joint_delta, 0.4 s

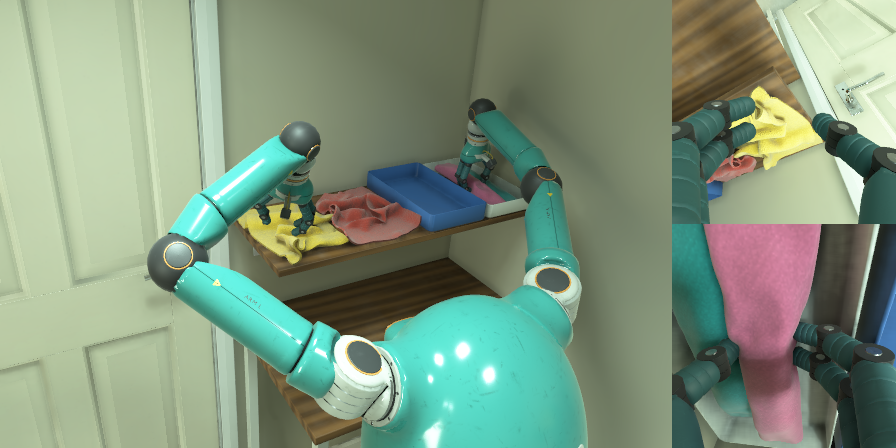R joints 106 69 -79 38 90 -98 -94, 570 -538 367, 15 -15 -98, 9 99 -14, 38, tips 0 -43 145, 12 14 146, -12 11 148. L joints 118 69 -56 109 -75 102 125, 410 152 485, 44 -8 -90, 55 81 20, 45, tips 0 32 145, 12 -30 147, -12 -31 147. Torso joints 483. Base. Camera -599 680 1069, 74 -49 -46, -53 -85 4

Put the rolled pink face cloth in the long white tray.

R497501501500500502499486t500515498i500492497m500485494 Lt500500500i500500500m500500500 B500500500
